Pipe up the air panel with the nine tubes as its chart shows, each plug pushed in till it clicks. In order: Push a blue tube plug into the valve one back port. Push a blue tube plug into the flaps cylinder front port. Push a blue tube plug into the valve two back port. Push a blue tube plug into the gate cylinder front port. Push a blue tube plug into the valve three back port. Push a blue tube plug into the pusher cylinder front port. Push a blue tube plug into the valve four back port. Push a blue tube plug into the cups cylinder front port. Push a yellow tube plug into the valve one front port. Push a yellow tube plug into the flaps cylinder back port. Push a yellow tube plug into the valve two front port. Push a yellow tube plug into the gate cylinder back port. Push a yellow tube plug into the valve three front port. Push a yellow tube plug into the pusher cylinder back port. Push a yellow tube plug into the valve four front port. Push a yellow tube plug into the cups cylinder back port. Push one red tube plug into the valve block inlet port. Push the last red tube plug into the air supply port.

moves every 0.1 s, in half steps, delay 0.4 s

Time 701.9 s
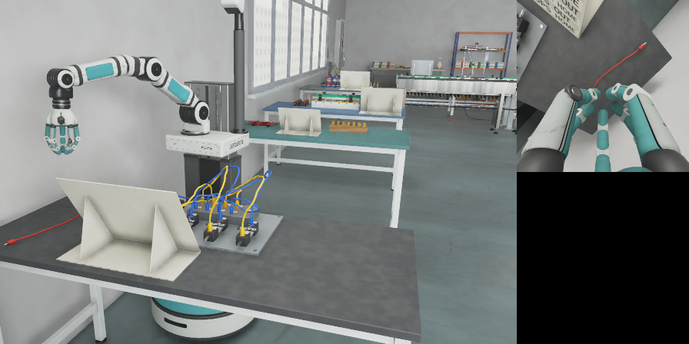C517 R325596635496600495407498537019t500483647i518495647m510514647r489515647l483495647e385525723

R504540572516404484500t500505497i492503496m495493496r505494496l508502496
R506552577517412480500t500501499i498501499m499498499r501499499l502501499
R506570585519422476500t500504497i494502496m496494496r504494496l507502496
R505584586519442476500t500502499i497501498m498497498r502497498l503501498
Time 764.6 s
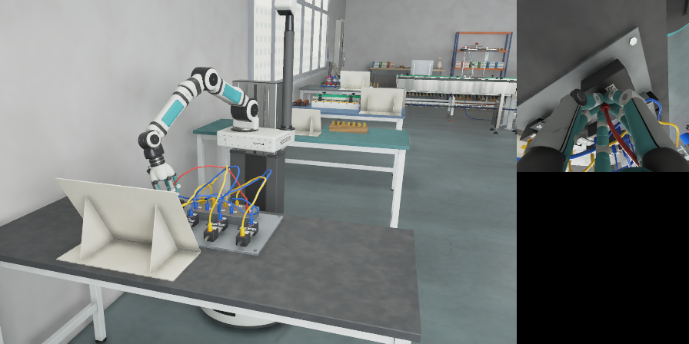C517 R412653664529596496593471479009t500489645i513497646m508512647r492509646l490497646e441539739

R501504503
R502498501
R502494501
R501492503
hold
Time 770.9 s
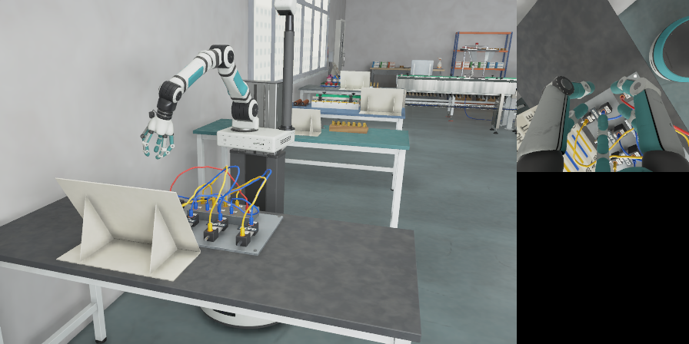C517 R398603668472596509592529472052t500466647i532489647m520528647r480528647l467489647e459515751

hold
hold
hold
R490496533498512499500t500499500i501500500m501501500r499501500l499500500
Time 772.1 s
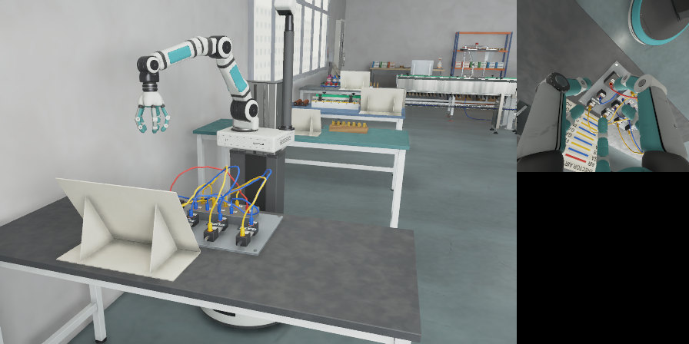C517 R392585690502600494585495447069t500457647i540487647m525534647r475534647l460487647e455505769

R467486615496538491500
R474490596498530492500
R482492571500522493500
R491494536502512497500
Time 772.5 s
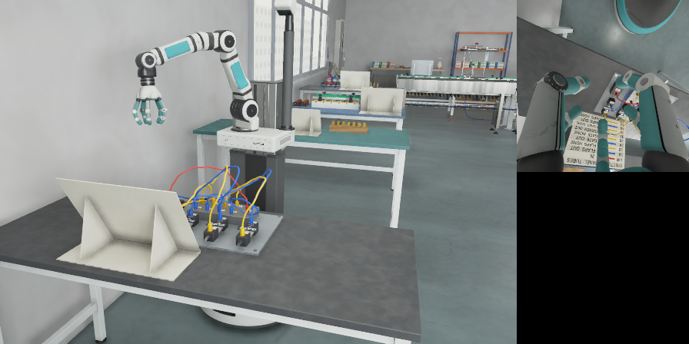C517 R384582716506599488564487424073t500455647i543486647m526536647r474536647l457486647e459499784

R498498511
R502500501500500500500
hold
hold
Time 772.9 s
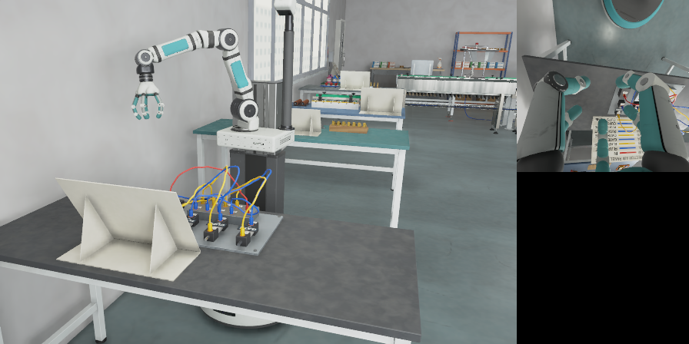C517 R379580735508598484545482413073t500455647i543486647m526536647r474536647l457486647e462497792

hold
hold
R502498501
R503498499
hold
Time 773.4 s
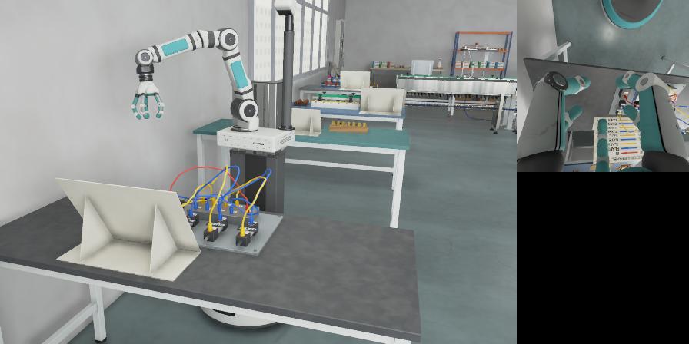C517 R379580735508598484545482412073t500455647i543486647m526536647r474536647l457486647e462497792

hold
hold
hold
hold
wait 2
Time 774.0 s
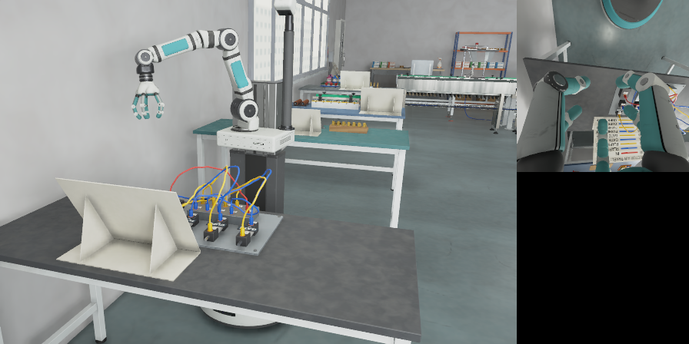C517 R379580735508598484545482412073t500455647i543486647m526536647r474536647l457486647e462497792

hold
hold
hold
hold
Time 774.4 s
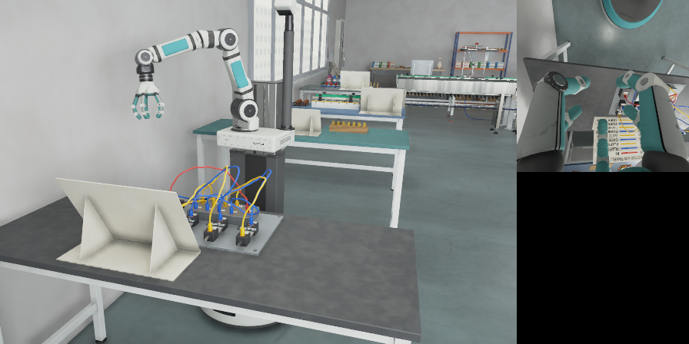C517 R379580735508598484545482412073t500455647i543486647m526536647r474536647l457486647e462497792

hold
hold
hold
hold
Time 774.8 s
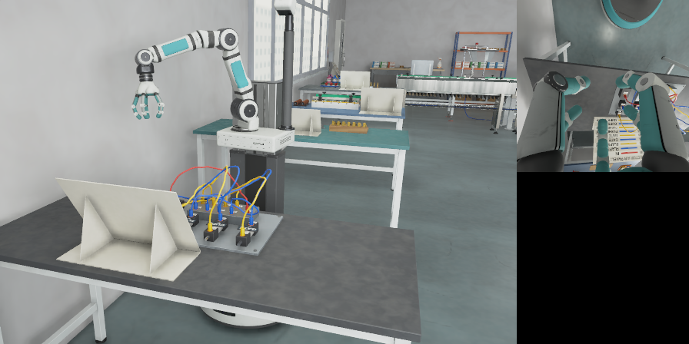C517 R379580735508598484545482412073t500455647i543486647m526536647r474536647l457486647e462497792

done
